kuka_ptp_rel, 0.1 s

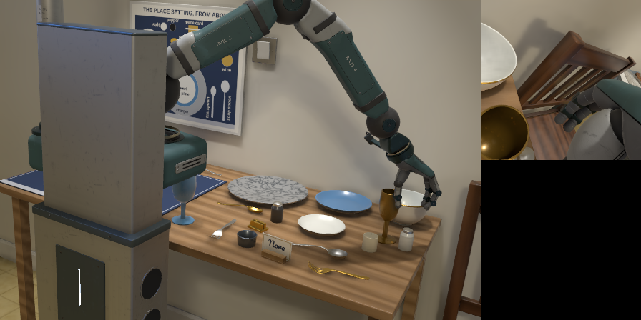R joints 52 48 93 2 0, 477 -500 127, -1 0 -100, 60 -80 0, 54, tips 15 13 124, 21 81 125, 4 82 125. Torso joints 668. Base. Camera -804 -706 583, 84 46 -29, 50 -87 6

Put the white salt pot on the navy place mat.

PTP_REL {A1 -0.02, A2 1.25, A3 -0.43, A4 -0.81, A5 0.01}
GRIP(54.1)
